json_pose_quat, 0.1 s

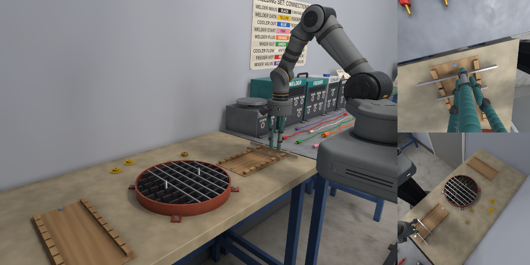R 472 -163 42, -1 0 -100, -87 -50 1, 28. Base. Camera -124 810 440, 72 -63 -30, -66 -75 -1
{"arm": {"position": [0.472, -0.163, 0.042], "rotation": [0.002, 0.866, -0.500, -0.003], "gripper": 0.028}, "base": [0.000, 0.000, 0.000]}

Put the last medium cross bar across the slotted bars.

{"arm": {"position": [0.472, -0.163, 0.030], "rotation": [0.001, 0.867, -0.499, -0.002]}}
